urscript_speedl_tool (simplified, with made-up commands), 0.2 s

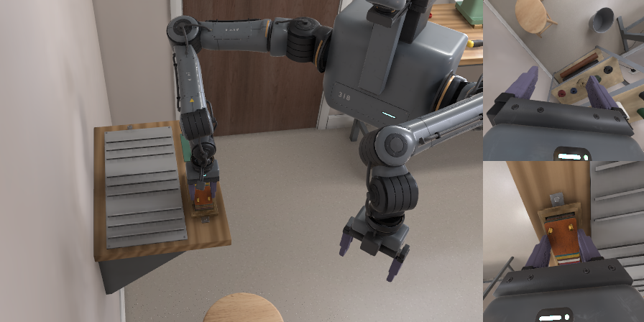R -61 1282 1125, 0 100 0, -98 0 -18, 53. L 299 919 640, 0 100 0, 83 0 -56, 94. Base. Camera 1331, 3 71 70, 100 -5 0

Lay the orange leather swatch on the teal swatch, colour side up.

right: speedl(in_tool([0.000, 0.000, 0.000, 0.00, 0.00, -0.04]), a=5)
right: rq_move(70)
left: speedl(in_tool([0.000, 0.000, 0.000, 0.00, 0.00, 0.00]), a=5)
left: rq_move(0)
set_base([0.000, 0.000, 0.00])
